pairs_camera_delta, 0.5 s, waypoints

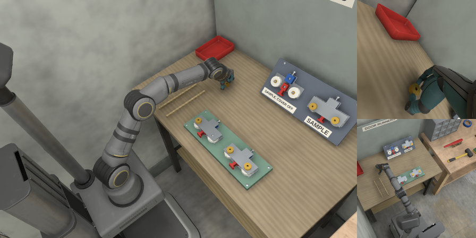R 217 -151 1224, 17 62 77, 63 -67 40, 14, tips 14 19 90, 14 55 91, 6 36 62. Base. Camera 891, -17 -61 -77

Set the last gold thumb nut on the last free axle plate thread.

position x=+0 y=+1 z=+0 grip=-14 thumb thumb_x=+1 thumb_y=+7 thumb_z=-2 index index_x=+1 index_y=-7 index_z=-2 middle middle_x=+0 middle_y=+0 middle_z=-3
